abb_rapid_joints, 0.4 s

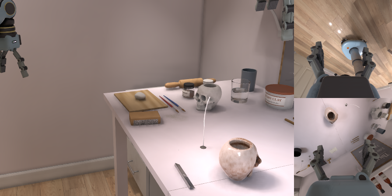R joints -4 97 88 102 -62 60, 464 -609 1152, 40 6 -91, 81 43 39, 104. L joints 27 0 89 0 -115 0, 502 241 930, 0 0 -100, 0 -100 0, 104. Torso joints 543. Camera -248 -659 1222, 85 41 -33, 44 -90 0
T_ROB_R: MoveAbsJ [-4.0,96.6,88.0,101.9,-61.9,60.2], vmax, fine, tool0;
T_ROB_R: g_MoveTo 104.0;
T_ROB_L: MoveAbsJ [26.8,0.0,89.2,0.0,-115.2,0.0], vmax, fine, tool0;
T_ROB_L: g_MoveTo 104.0;
Set_torso [542.8];

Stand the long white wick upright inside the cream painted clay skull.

T_ROB_R: MoveAbsJ [9.2,74.7,78.3,85.7,-67.2,88.4], vmax, fine, tool0;
T_ROB_L: MoveAbsJ [26.8,0.0,89.1,-0.1,-115.1,0.0], vmax, fine, tool0;
